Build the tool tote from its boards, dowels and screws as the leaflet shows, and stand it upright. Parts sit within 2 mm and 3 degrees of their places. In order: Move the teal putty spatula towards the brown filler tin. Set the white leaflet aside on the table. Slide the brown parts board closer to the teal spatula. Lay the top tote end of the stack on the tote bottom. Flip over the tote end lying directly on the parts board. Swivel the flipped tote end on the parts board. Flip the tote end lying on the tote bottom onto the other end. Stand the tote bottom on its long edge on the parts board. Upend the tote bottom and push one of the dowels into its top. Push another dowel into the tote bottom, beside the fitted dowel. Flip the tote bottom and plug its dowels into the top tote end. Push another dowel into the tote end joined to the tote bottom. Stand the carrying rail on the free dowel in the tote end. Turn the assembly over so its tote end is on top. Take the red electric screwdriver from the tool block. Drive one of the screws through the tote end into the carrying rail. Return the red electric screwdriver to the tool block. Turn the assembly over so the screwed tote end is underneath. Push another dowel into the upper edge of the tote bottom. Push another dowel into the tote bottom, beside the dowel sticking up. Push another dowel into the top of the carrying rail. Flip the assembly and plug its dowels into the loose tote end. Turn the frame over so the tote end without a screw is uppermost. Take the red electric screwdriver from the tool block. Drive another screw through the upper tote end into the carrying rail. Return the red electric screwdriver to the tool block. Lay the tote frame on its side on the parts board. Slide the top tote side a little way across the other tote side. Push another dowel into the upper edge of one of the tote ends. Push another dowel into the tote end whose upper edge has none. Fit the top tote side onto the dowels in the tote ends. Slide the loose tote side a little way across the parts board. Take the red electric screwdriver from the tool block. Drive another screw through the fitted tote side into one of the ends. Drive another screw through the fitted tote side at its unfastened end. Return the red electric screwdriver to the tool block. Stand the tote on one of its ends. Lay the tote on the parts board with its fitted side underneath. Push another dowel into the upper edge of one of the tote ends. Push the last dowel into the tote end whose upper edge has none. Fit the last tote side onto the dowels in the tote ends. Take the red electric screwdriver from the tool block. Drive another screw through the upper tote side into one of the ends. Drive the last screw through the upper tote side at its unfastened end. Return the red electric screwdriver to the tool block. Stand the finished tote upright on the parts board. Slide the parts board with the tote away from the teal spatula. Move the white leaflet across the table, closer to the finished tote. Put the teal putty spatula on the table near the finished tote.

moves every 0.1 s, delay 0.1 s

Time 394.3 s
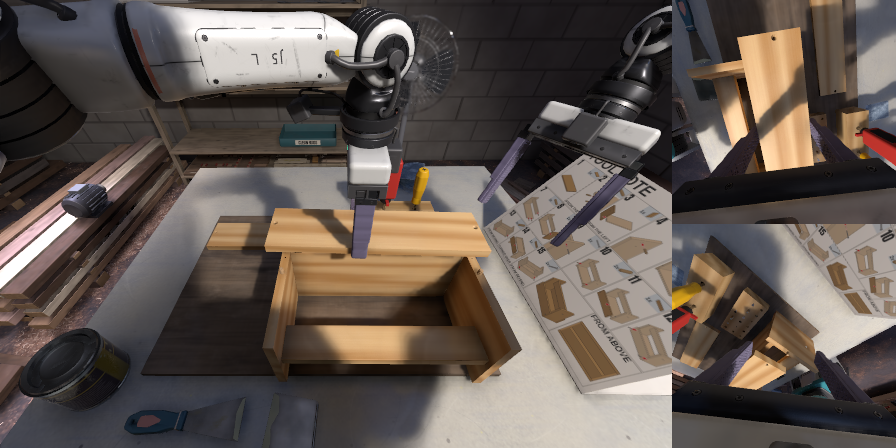C543 R577573330463590478554501416115e617511271 L511579327499600503501497600090e442511296 E500543

L503515494
L501511499
L500506500
L500502500
hold
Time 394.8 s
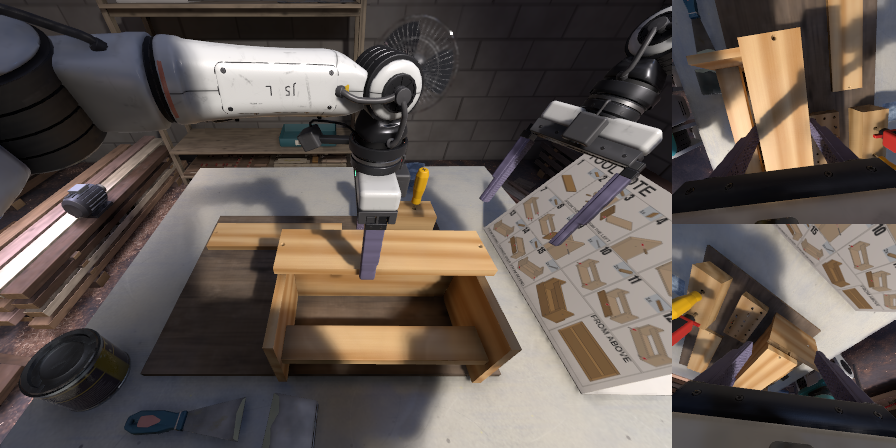C543 R577573331463591479550500413115e617512271 L513586323500600500500500600090e443514297 E500543

hold
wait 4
L500501500
L500503501
L499505501
L499506501499500499500
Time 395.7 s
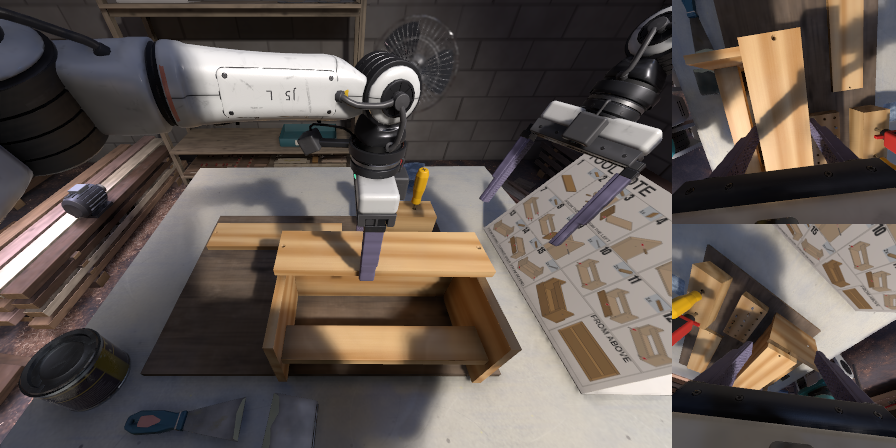C543 R577573331463591479550500413115e617512271 L513587323500600500500500600090e443515297 E500543

L499506500
L500505500
L500505500
L500505500
hold
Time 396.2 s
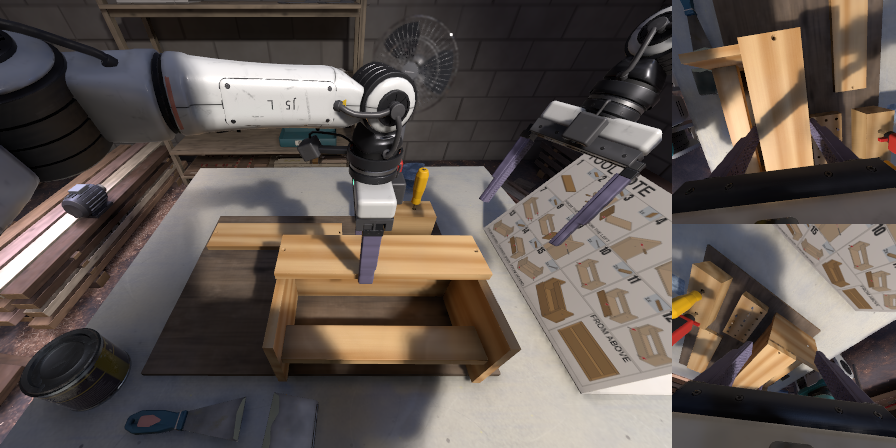C543 R577573331463591479550500413115e617512271 L513590324500600499500501600090e442516298 E500543

hold
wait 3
L500506500
L500508500
L500510500
L500513500
